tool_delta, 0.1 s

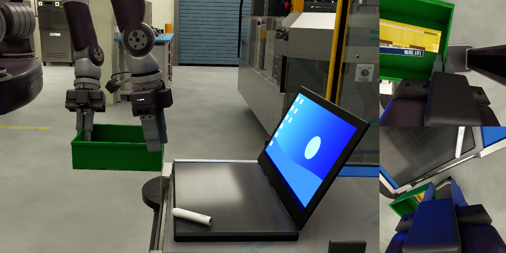R -65 269 803, 17 99 0, -23 4 -97, 40. L -268 311 954, 1 88 -47, -100 0 -2, 8. Camera 1206, 1 28 96, 100 -2 0

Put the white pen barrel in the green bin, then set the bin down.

R538527534498497511500 L500499500500500500498
